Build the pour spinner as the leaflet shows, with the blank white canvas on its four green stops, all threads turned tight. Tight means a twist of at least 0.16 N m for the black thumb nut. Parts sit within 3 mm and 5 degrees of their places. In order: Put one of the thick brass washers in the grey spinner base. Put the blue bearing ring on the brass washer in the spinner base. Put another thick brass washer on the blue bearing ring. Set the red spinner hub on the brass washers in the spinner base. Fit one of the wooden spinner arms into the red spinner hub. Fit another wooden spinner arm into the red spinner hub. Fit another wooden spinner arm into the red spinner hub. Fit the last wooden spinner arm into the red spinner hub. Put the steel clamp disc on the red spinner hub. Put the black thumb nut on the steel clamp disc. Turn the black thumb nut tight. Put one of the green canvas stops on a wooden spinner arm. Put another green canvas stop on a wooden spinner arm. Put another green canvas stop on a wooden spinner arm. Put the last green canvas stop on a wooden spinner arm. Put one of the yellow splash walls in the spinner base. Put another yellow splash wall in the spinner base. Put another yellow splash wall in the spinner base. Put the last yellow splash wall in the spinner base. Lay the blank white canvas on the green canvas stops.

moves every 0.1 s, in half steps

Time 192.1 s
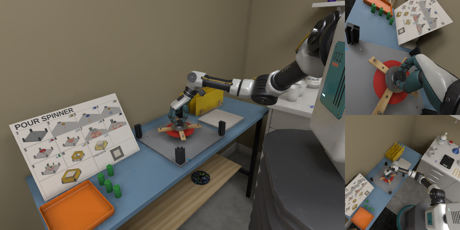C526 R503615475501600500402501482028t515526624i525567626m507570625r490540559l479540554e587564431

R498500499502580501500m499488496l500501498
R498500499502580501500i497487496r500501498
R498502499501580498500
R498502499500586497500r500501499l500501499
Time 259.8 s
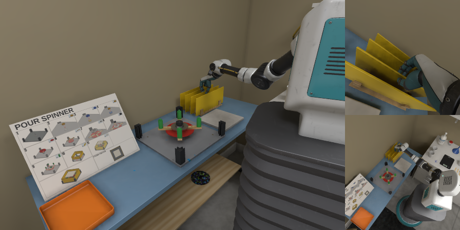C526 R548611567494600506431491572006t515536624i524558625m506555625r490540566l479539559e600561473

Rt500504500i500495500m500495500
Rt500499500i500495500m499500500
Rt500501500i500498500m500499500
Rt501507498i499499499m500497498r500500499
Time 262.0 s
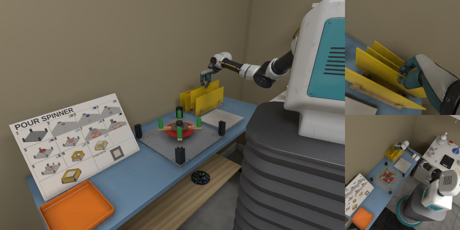C526 R548598567494600506431491572000t515538624i524553625m506553625r490542556l478542551e603560475

R462422467501500498500
R437442447
R421468432
R416484429
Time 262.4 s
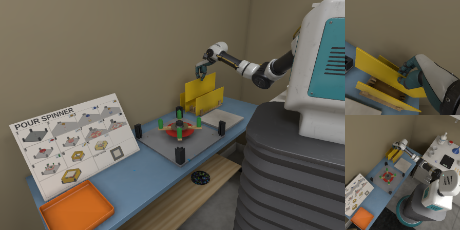C526 R540585559494600507431491572000t515538624i524553625m506553625r490542556l478542551e599562473

R414496428500500497500
R416500429
R417502430
R419502428501498498500
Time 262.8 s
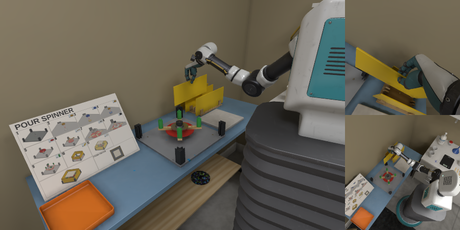C526 R521584543495600507431492572000t515538624i524553625m506553625r490542556l478542551e586568465

R416500429
R414502428501500498500
R416502429
R417502430501500498500
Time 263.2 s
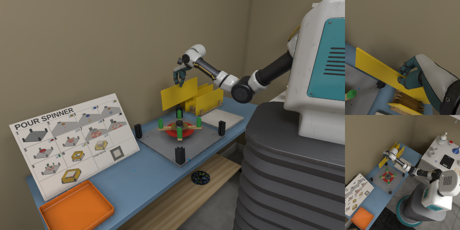C526 R504584528496600508431491572000t515538624i524553625m506553625r490542556l478542551e570570453

R417502430
R417500430501500498500
R417502430
R419500431501500498500
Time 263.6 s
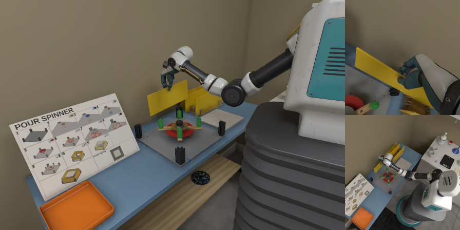C526 R487584513497600509430492571000t515538624i524553625m506553625r490542556l478542551e557568441

R426502436
R436500446
R462502470
R484502491
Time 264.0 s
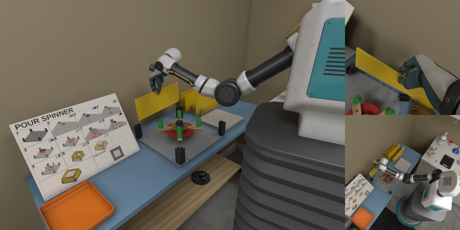C526 R475584502497600509430492571000t515538624i524553625m506553625r490542556l478542551e549564432

hold
hold
hold
Rt502514495i498494497m499493497r500501500
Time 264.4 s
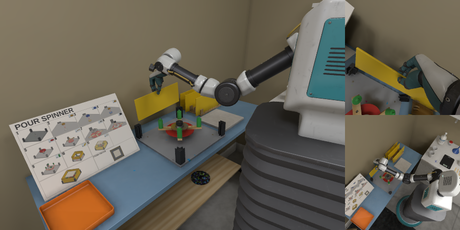C526 R475584502497600509430492571000t515538624i524553625m506553625r490542556l478542551e549564433

hold
R494504501
hold
hold
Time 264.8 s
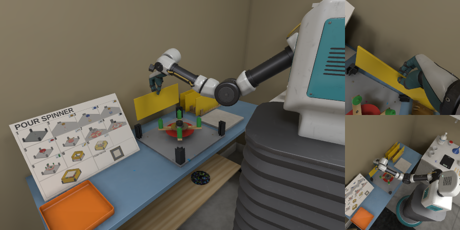C526 R474584502497600509430492571000t515538624i523553625m506553625r490543556l478542551e549564433

R496502499
hold
R494508501501500498500
R493516502502496494500
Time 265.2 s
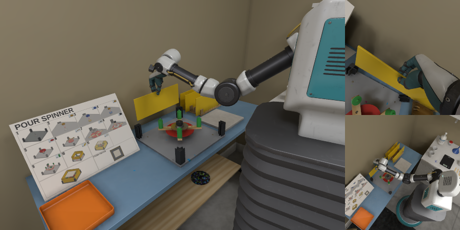C526 R474585502498600509430492571000t515538624i523553625m506553625r490543556l478542551e549564433

R492520504
R493518502500498497500
R494514501
hold
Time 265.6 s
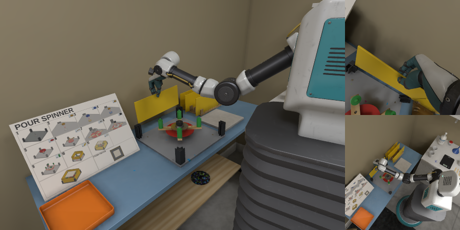C526 R474588503500600509429493570000t515538624i523553625m506553625r490543556l478542551e549564433

hold
hold
R498504499
R498508499
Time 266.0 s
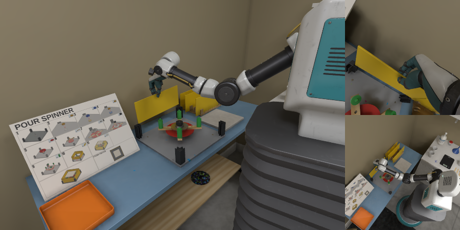C526 R474588503500600509429493570000t515538624i523553625m506553625r490543556l478542551e549564433

R497512500
R496514499
R492512497
R488508493501498498500
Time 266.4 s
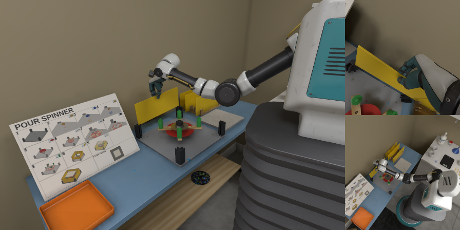C526 R474591502500600509429493570000t515538624i523553625m506553625r490543556l478542551e549565433

R489504495t501514496m500493497
R494504498500500500500
R499512502
R500518503499500502500
